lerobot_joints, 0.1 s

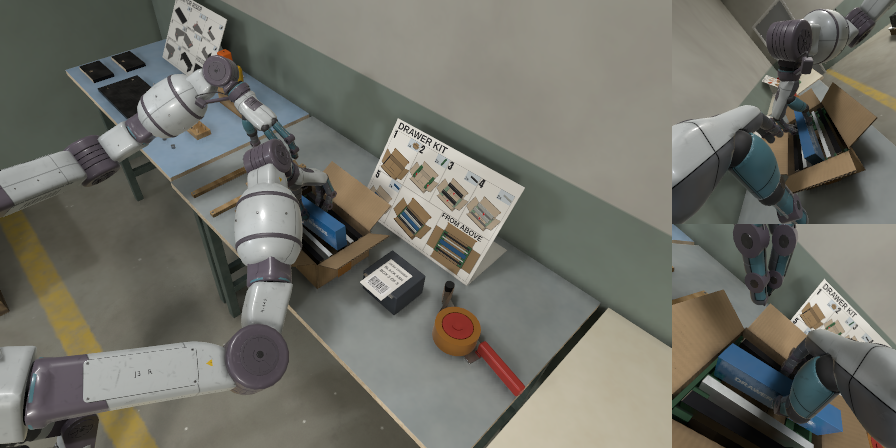R joints 99 24 -59 89 35 -91 46, 887 -54 139, 1 -12 -99, 100 2 0, 29, tips 22 33 153, 30 81 155, 6 82 154. L joints 96 30 -36 73 90 -81 -51, 892 136 225, 16 -23 -96, -18 95 -25, 119, tips 21 14 152, 30 -130 153, 6 -130 154. Torso joints 390. Base. Camera 361 -809 1009, 44 55 -71, 78 -63 0
{"right_j1.pos": 99.1, "right_j2.pos": 23.9, "right_j3.pos": -59.0, "right_j4.pos": 88.7, "right_j5.pos": 35.3, "right_j6.pos": -90.9, "right_j7.pos": 45.5, "right_grip.pos": 24, "right_thumb_x.pos": 21.8, "right_thumb_y.pos": 32.5, "right_thumb_z.pos": 153.2, "right_index_x.pos": 29.6, "right_index_y.pos": 81.3, "right_index_z.pos": 154.6, "right_middle_x.pos": 5.9, "right_middle_y.pos": 81.7, "right_middle_z.pos": 154.4, "left_j1.pos": 95.8, "left_j2.pos": 29.6, "left_j3.pos": -35.9, "left_j4.pos": 72.9, "left_j5.pos": 90.4, "left_j6.pos": -81.4, "left_j7.pos": -50.6, "left_grip.pos": 100, "left_thumb_x.pos": 21.1, "left_thumb_y.pos": 14.1, "left_thumb_z.pos": 151.7, "left_index_x.pos": 30.0, "left_index_y.pos": -129.6, "left_index_z.pos": 153.4, "left_middle_x.pos": 5.6, "left_middle_y.pos": -129.8, "left_middle_z.pos": 154.5, "t1.pos": 389.6, "forward.pos": 0.0, "left.pos": 0.0, "turn_left.pos": 0.0}

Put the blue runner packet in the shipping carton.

{"right_j1.pos": 99.2, "right_j2.pos": 23.4, "right_j3.pos": -59.8, "right_j4.pos": 88.5, "right_j5.pos": 35.1, "right_j6.pos": -90.7, "right_j7.pos": 46.2, "right_grip.pos": 11, "right_thumb_x.pos": 23.8, "right_thumb_y.pos": 52.4, "right_thumb_z.pos": 148.2, "right_index_x.pos": 29.8, "right_index_y.pos": 67.8, "right_index_z.pos": 151.0, "right_middle_x.pos": 6.1, "right_middle_y.pos": 75.9, "right_middle_z.pos": 152.4, "left_j1.pos": 95.9, "left_j2.pos": 29.6, "left_j3.pos": -35.8, "left_j4.pos": 73.1, "left_j5.pos": 90.5, "left_j6.pos": -81.4, "left_j7.pos": -50.5, "left_grip.pos": 100, "left_thumb_x.pos": 21.3, "left_thumb_y.pos": 13.3, "left_thumb_z.pos": 152.0, "left_index_x.pos": 30.0, "left_index_y.pos": -129.2, "left_index_z.pos": 153.3, "left_middle_x.pos": 5.6, "left_middle_y.pos": -129.6, "left_middle_z.pos": 154.4, "t1.pos": 389.0, "forward.pos": 0.1, "left.pos": 0.0, "turn_left.pos": 0.0}
